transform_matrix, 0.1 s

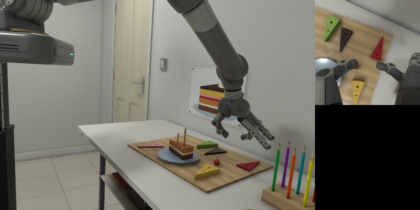R 785 100 127, 25 25 -93, 74 -67 2, 47, tips 0 -38 163, 30 121 160, 0 33 160, -30 124 158. Base. Camera 403 -747 365, 8 99 -15, 100 -8 6
matrix: 0.623 0.741 0.250 0.785 0.696 -0.672 0.255 0.100 0.357 0.015 -0.934 0.127; gripper: 0.047; thumb: 0.000 -0.038 0.163; index: 0.030 0.121 0.160; middle: 0.000 0.033 0.160; ring: -0.030 0.124 0.158
base: 0.000 0.000 0.000

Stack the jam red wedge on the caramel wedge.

matrix: 0.721 0.637 0.274 0.815 0.607 -0.771 0.195 0.094 0.335 0.025 -0.942 0.102; gripper: 0.043; thumb: 0.000 -0.037 0.161; index: 0.030 0.125 0.157; middle: 0.000 0.031 0.159
